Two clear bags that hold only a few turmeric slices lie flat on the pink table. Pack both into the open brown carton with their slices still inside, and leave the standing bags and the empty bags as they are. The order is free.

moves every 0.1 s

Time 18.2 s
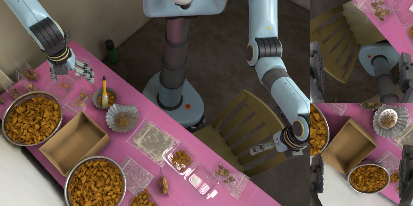C564 R426679365499600500600501505104e385589424 L594694303501600500400501495104e589661379

hold
R500500500500499500500
R498502500499496501500
R496507500499492501500
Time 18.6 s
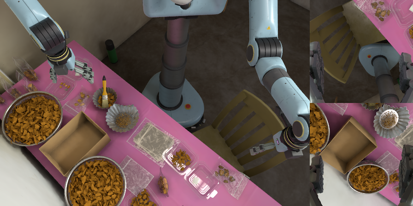C564 R425679364498600499600502510104e385589425 L594694303501600500400501495104e589661379

R494512499498487502500 L500499501
R491516498497481504500
R490519498497475505500
R488523498497471506500
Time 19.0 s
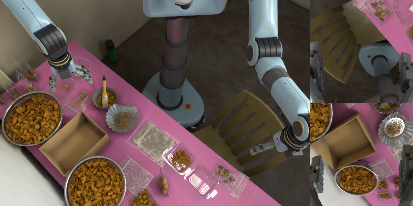C564 R421687363494600494591508540104e383596425 L594694303501600500400501495104e589661379

R486526498496468508500
R485528499496465509500
R485528500497463511500e494539515
R485529500497461513500e496535514
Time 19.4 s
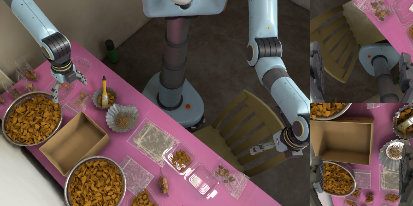C564 R414700363485598484555522580104e380612430 L594694304501600500400501495104e589661379

R486528501497460515500e498537516
R486527503498461517500e500539521
R486525505499462519500e502538523
R487523507501464520500e504536524
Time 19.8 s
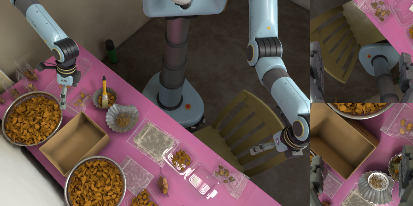C564 R408712364473592471495529596104e380628439 L594694304501600500400501495104e589661379

R488519508502467520500e506534525
R489516509502470520500e507531526
R490513510503473520500e508528526
R491511510504476520500
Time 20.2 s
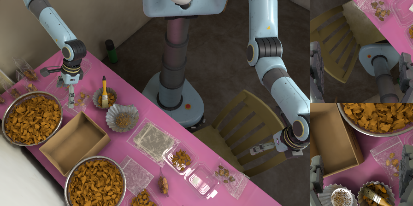C564 R404719368461584462448514584104e383640450 L594694304501600500400501495104e589661379

R492508510504480518500
R493505509504484515500
R494503508504487513500
R496503506503491510500
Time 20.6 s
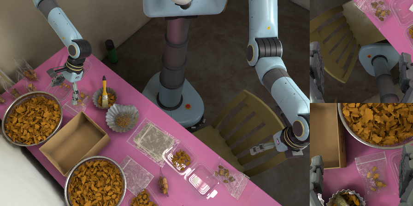C564 R401721371453577457428495570104e386648458 L594694303501600500400501495104e589661379

R498501504502495506500
R499500502
R500500501500499500500
hold
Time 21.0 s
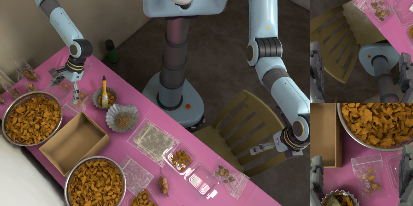C564 R401721372452576456426492567104e387649460 L594694303501600500400501495104e589661379

hold
R500500501500501500460
R501506503503500498460
R502513507508499495460
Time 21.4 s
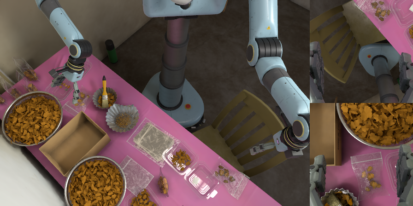C564 R401723373454579459426491567093e387649460 L594694304501600500400501495104e589661379

R503518511511499492461
R503523512513499490500
R496534507510499492500
R488543500506500494500
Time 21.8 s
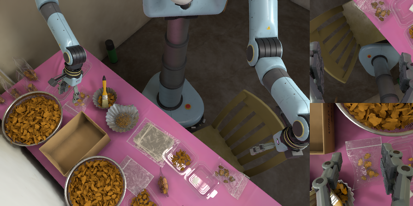C564 R400736376465589472424490564060e389652460 L594694303501600500400501495104e589661379

R487549498
R489549497501500499500
R493543499
R496535500500499500500
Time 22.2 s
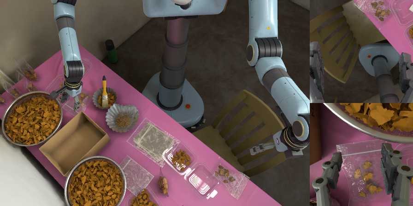C564 R396756375467591474424491564059e403672464 L594694303501600500400501495104e589661379

R498526501
R499519501
R499510501500500501500
hold
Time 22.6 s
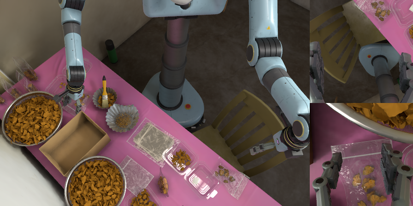C564 R395763375467591474423490564060e410678464 L594694303501600500400501495104e589661379

hold
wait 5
R499500500
R498502499500500499500
R498504499
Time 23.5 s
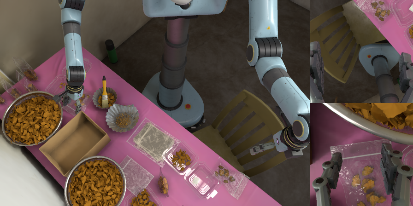C564 R395764375467591474423491564059e410678463 L594694303501600500400501495104e589661379

R498504499
R498504499
R499504499
R500504500
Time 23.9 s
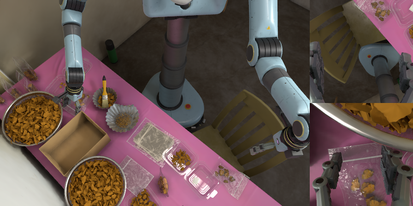C564 R394766375468591474423491564060e411679462 L594694303501600500400501495104e589661379

R500505500
R500506500
R500505500
R500499501
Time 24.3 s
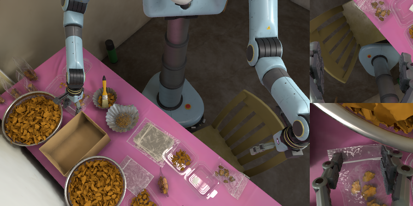C564 R394767375468591474423491564059e412680462 L594694304501600500400501495104e589661379

hold
hold
R500500500
hold
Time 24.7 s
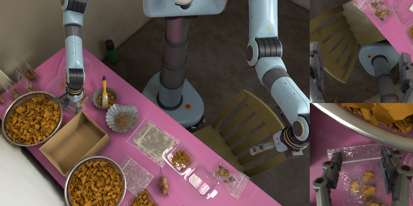C564 R394767375468591474423491564059e412680462 L594694304501600500400501495104e589661379

hold
R500502501
R500503501501499500490
R500504501501500500490
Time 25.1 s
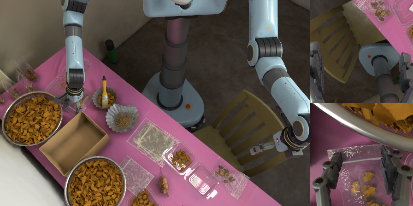C564 R394767375468591474423491563058e412680462 L594694304501600500400501495104e589661379

R499504501500500500490
R499504501500496500490
R499504501500493500490
R500505501500491499490
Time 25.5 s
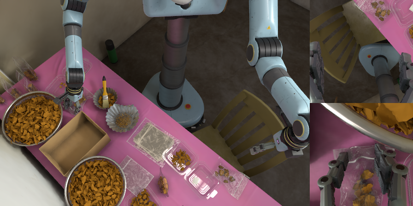C564 R394767375469591473420490559041e411680463 L594694304501600500400501495104e589661379

R500505500500491499490
R500505500499491499490
R500505500499492499490
R500505500499495499490
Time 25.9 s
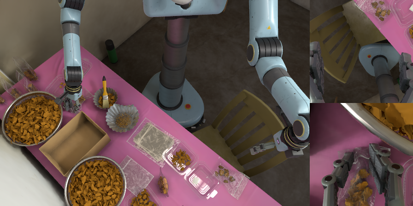C564 R394767375472591469413489547024e409677464 L595694304501600500400501495104e589661379

R500505499499498498490
R500505499499500498490
R500505500499500499492
R500505500499500499494
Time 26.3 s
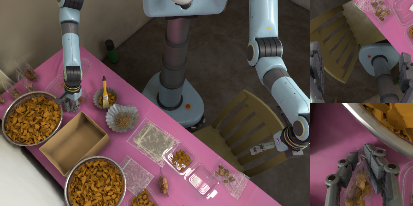C564 R394767375473591469412490546010e409677464 L595694304501600500400501495104e589661379

R500505500499500499495
hold
hold
hold
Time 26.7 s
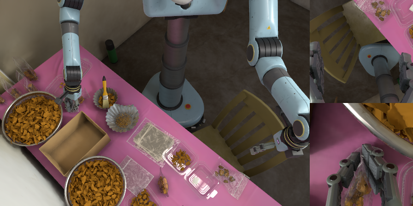C564 R394767375473591468411490545004e408677464 L595694304501600500400501495104e589661379

hold
hold
hold
R501498501 L500506496499497499500
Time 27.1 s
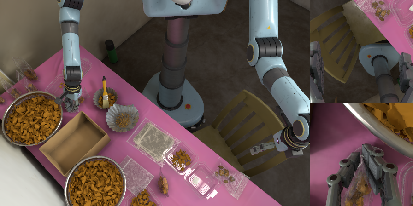C564 R394767375473591468411490545004e408677464 L594694304501600500400501495104e589661379

R502490502 L500512491497493499500
R502478502 L500519486495489499500
R503469504500500499500 L501524484493486499500
R504459503501500499500 L501527483492485499500
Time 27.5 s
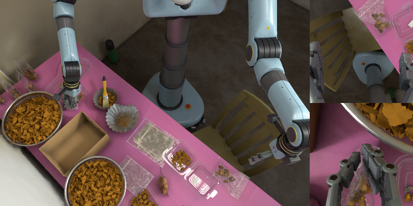C564 R395759376474591468411491546003e402669466 L594702298503600494402501480104e588662379

R505451500503500499500 L500528483492485499500
R507449492505501499500 L500527484492485499500
R507453482505501499500 L500527485491485499500
R506465466502502500500 L500528485491485500500
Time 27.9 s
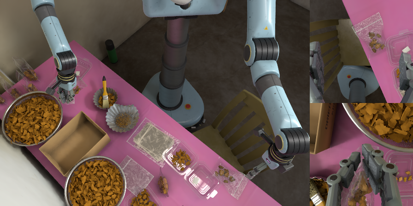C564 R397738373475593473412489546003e387649456 L594714291507598483409499458104e587663380

R506478453498502502500 L499528486491485501500
R506488446495503503500 L498527488490486501500
R506493443494503503500 L497527489490486501500
R506496443493503503500 L496528490490486502500
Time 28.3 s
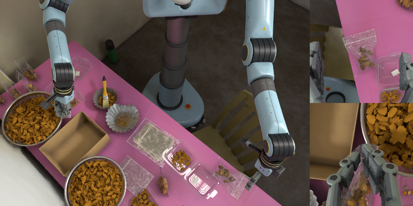C564 R399731351471591470414489550003e400672447 L593726286510596472420491440104e586664381

R506497443493503504500 L496528491490486503500
R506501444493503504500 L495527493489487504500
R507506448494503504500 L495525494489487505500
R505515462495502503500 L495521496492490504500
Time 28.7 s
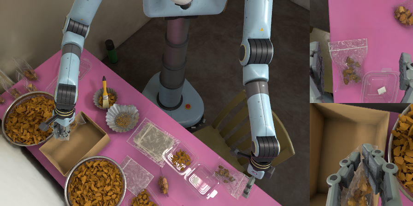C564 R401732327465587464417490555003e419686429 L591738282511591460434476428104e584666382

R504520476496501502500 L495515498494493503500
R502514490 L497506500496496502500
R500504497
hold
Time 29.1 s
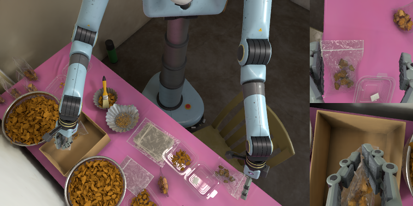C564 R402737321464585461418490556003e426688423 L590742282511589456440470425104e583667383

hold
L500500500
hold
R500499501 L500499500
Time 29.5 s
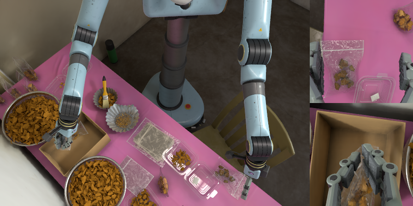C564 R402737321464585461418490556003e426688423 L590742282511589456440470426104e584667383

Re499503500 Le500506501
Re498506499 L500499500e500511503
Re497507499 Le499514504
Re497508499 Le499515503
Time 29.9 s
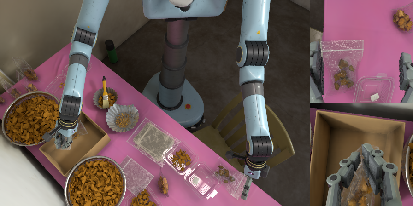C564 R402737321464585461418490556003e425690424 L590742281511589456440470426104e583670384

R500499500e496509499 Le499517504
Re495510499 L500499500e499518503
Re495511498 Le499519503
R500499500e494513498 L500499500e499520503
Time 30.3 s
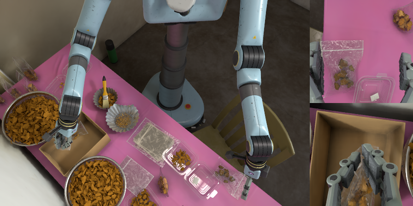C564 R402737321464585461418490556003e423695423 L590742281511589456440470426104e583678386

Re494514498 Le499521502
Re493514497 Le499522502
Re493515497 Le499522501
Re492515496 Le499522500
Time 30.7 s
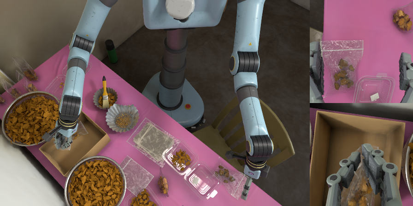C564 R402737321464585461418490556003e420701423 L590742281511589456440470426104e583688387

Re492514495 Le500522499
Re492514495 Le500521499
R500499499e493514495 Le500520498
Re493514495 Le500519498
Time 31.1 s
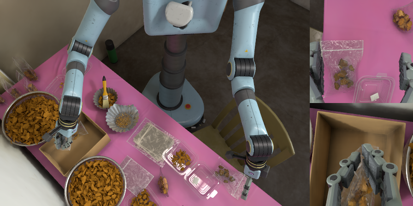C564 R402737321464585461418490556003e416707421 L590742282511589456440470425104e582697386

Re493513495 Le500519497
Re493513494 Le500519496
Re496507496 Le500510497
Re494510495 Le500514496
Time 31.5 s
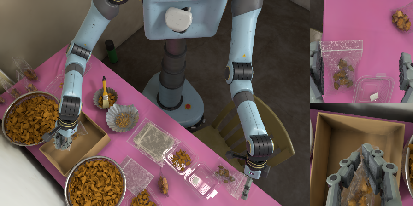C564 R402737321463585461418490556003e414711420 L590742282511589456440470425104e582703386

Re492515495 Le500519496
Re492513494 L500499499500501500500e500518495
Re492513493 Le500517495
Re493512493 Le500517495
